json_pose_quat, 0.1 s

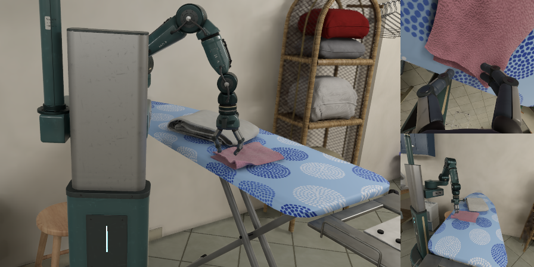R 116 -362 945, -3 -8 -100, -43 -90 9, 44, tips 0 -30 122, 10 29 123, -10 29 123. Camera -1167 -163 1385, 95 -8 -29, -6 -100 6
{"arm": {"position": [0.116, -0.362, 0.945], "rotation": [0.043, 0.975, -0.219, -0.008], "gripper": 0.044, "thumb": [0.000, -0.030, 0.122], "index": [0.010, 0.029, 0.123], "middle": [-0.010, 0.029, 0.123]}}

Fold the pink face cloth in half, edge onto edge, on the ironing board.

{"arm": {"position": [0.116, -0.361, 0.929], "rotation": [0.046, 0.975, -0.215, -0.010], "gripper": 0.045, "index": [0.010, 0.030, 0.123], "middle": [-0.010, 0.030, 0.123]}}
